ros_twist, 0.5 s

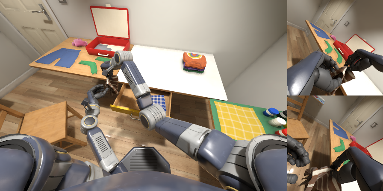R 577 233 907, 11 18 -98, 52 83 20, 0, tips 14 37 124, 22 50 126, 8 53 126, -13 47 122, -27 49 109. L 481 241 902, 85 -48 -21, -49 -87 -3, 24, tips 15 -28 124, 21 -67 125, 4 -66 125, -13 -67 122, -28 -69 110. Base. Head 0 54. Camera 106 1 1351, 58 0 -81, 0 -100 0

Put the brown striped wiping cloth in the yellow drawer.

right_twist: {linear: {x: -0.004, y: 0.023, z: 0.000}, angular: {x: -0.01, y: 0.00, z: 0.21}}
right_gripper: {position: 0.000}
right_thumb: {thumb_x: 0.000, thumb_y: 0.000, thumb_z: 0.000}
right_index: {index_x: 0.000, index_y: 0.000, index_z: 0.000}
right_middle: {middle_x: 0.000, middle_y: 0.000, middle_z: 0.000}
right_ring: {ring_x: 0.000, ring_y: 0.000, ring_z: 0.000}
right_little: {little_x: 0.000, little_y: 0.000, little_z: 0.000}
left_twist: {linear: {x: -0.074, y: 0.013, z: -0.013}, angular: {x: 0.30, y: 0.10, z: -0.38}}
left_gripper: {position: 0.042}
left_thumb: {thumb_x: 0.000, thumb_y: 0.000, thumb_z: 0.000}
left_index: {index_x: 0.000, index_y: 0.000, index_z: 0.000}
left_middle: {middle_x: 0.000, middle_y: -0.002, middle_z: 0.000}
left_ring: {ring_x: 0.000, ring_y: -0.005, ring_z: 0.000}
left_little: {little_x: 0.002, little_y: -0.005, little_z: 0.000}
cmd_vel: {linear: {x: 0.000, y: 0.000}, angular: {z: 0.000}}
head: {pan: 0.00, tilt: 0.00}
